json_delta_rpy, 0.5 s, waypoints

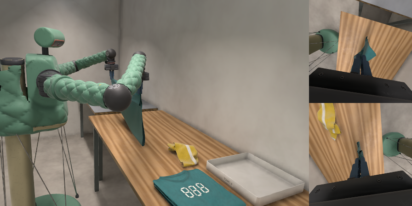R 581 -324 375, 5 0 -100, -100 0 -5, 4. L 579 323 376, 5 1 -100, 100 1 5, 5. Base. Camera 41 -1653 644, 43 88 -23, 90 -43 5

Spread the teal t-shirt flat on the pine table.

{"right": {"position": {"x": -44.7, "y": -1.9, "z": 66.4}, "rotation": {"roll": -0.2, "pitch": -3.4, "yaw": 0.0}, "grip": 0.02}, "left": {"position": {"x": -43.6, "y": 1.7, "z": 65.5}, "rotation": {"roll": 0.3, "pitch": -3.3, "yaw": 0.0}, "grip": 0.06}, "base": {"forward": 0.1, "left": -0.1, "turn_left": 0.0}}
